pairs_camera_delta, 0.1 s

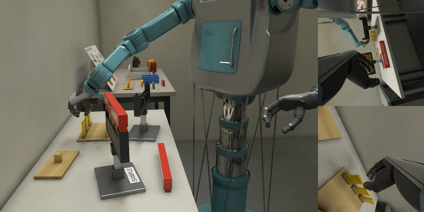R -328 32 1201, -3 69 72, -100 3 -7, 18, tips 15 30 125, 21 63 126, 4 63 125. L 341 57 818, -63 70 -35, 71 33 -61, 33, tips 15 -23 124, 21 -71 125, 4 -71 125. Base. Camera 1216, -1 -97 -26

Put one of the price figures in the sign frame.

R: position x=+0 y=+1 z=+0 rotation rx=-0.1 ry=+0.1 rz=+0.0 grip=-1 thumb thumb_x=+0 thumb_y=+0 thumb_z=+0 index index_x=+0 index_y=+0 index_z=+0 middle middle_x=+0 middle_y=+0 middle_z=+0 | L: grip=+1 thumb thumb_x=+0 thumb_y=+0 thumb_z=+0 index index_x=+0 index_y=+0 index_z=+0 middle middle_x=+0 middle_y=+0 middle_z=+0 | base forward=+0 left=+0 turn_left=+0.0
